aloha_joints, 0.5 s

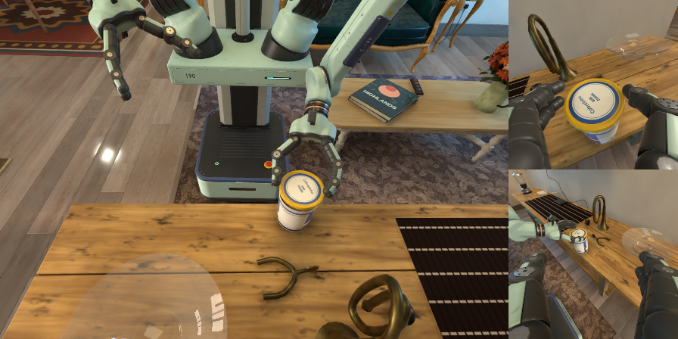R joints 6 -3 -7 143 67 39 -47, 485 -162 355, 57 64 -52, 71 -70 -10, 152, tips 0 -92 177, 15 90 178, -15 90 178. L joints 10 43 5 137 11 -73 78, 648 167 163, 88 -22 -41, -28 -96 -10, 102, tips 0 63 177, 15 -59 178, -15 -65 178. Torso joints 377. Camera 994 43 653, -62 1 -79, -1 100 2
[0.170, 0.752, 0.080, 2.385, 0.199, -1.266, 1.369, 0.67, 0.000, 0.063, 0.177, 0.015, -0.059, 0.178, -0.015, -0.065, 0.178, 0.108, -0.061, -0.121, 2.489, 1.176, 0.674, -0.827, 1.00, 0.000, -0.092, 0.177, 0.015, 0.090, 0.178, -0.015, 0.090, 0.178, 0.377]

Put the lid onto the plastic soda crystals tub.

[0.169, 0.806, 0.063, 2.366, 0.199, -1.310, 1.387, 0.56, 0.000, 0.056, 0.177, 0.015, -0.056, 0.178, -0.015, -0.057, 0.178, 0.108, -0.058, -0.122, 2.490, 1.180, 0.675, -0.833, 1.00, 0.000, -0.092, 0.177, 0.015, 0.090, 0.178, -0.015, 0.090, 0.178, 0.378]
